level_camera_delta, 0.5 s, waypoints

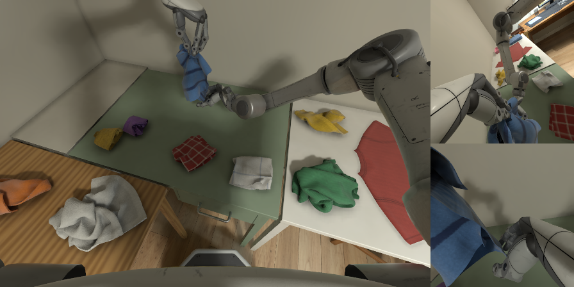R -60 500 590, -88 47 11, 12 -1 99, 36, tips 14 24 134, 25 77 136, 6 76 136, -11 77 131. L -65 276 548, 0 100 -1, -100 0 4, 0, tips 17 -44 135, 25 -53 135, 10 -58 136, -11 -52 131. Base. Head 0 53. Camera 1394, 0 81 59, 100 0 0

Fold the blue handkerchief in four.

R500500500499499499492t501504501i500494500m500494500r500496500 L500500500t506459478i494522488m496515492r500500499 B500500500 E500500
